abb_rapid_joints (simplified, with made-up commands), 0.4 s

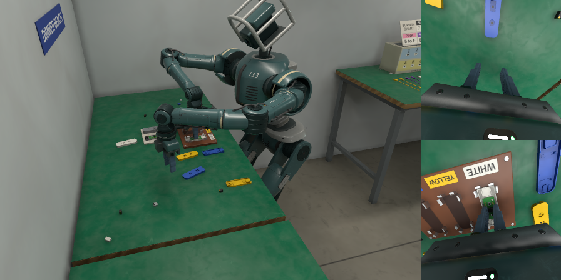R joints 102 29 -109 122 -89 73 -75, 342 -75 832, 1 0 -100, 25 97 0, 12. L joints 94 28 -92 69 -87 91 -140, 573 173 892, 0 0 -100, 1 100 0, 43. Torso joints 301. Base. Camera 906 1101 1560, -41 -76 -50, -87 49 -2
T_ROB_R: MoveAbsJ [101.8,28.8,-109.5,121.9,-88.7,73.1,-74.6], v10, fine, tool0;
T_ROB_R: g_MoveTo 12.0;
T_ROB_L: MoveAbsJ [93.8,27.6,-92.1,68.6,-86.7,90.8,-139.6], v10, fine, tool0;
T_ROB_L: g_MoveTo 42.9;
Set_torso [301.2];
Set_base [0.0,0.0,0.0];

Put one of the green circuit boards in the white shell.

T_ROB_R: MoveAbsJ [101.7,28.8,-109.5,121.9,-88.8,73.1,-74.6], v10, fine, tool0;
T_ROB_R: g_MoveTo 22.0;
Set_base [-0.2,0.0,0.0];
